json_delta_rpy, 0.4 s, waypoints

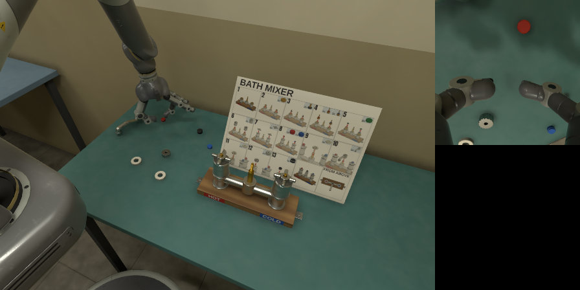R 619 186 66, 6 -4 -100, 85 -52 7, 27, tips 0 -27 157, 30 122 159, 0 24 160, -30 123 159. Camera 72 -367 661, 62 34 -70, 49 -87 1

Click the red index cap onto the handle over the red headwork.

{"arm": {"position": {"x": 54.8, "y": 40.5, "z": -27.5}, "rotation": {"roll": 0.1, "pitch": -0.5, "yaw": 0.8}, "thumb": {"thumb_x": 0.0, "thumb_y": 0.0, "thumb_z": -0.3}, "index": {"index_x": 0.0, "index_y": 3.8, "index_z": -3.8}, "middle": {"middle_x": 0.0, "middle_y": -0.2, "middle_z": -0.1}, "ring": {"ring_x": 0.0, "ring_y": 2.2, "ring_z": -1.7}}}
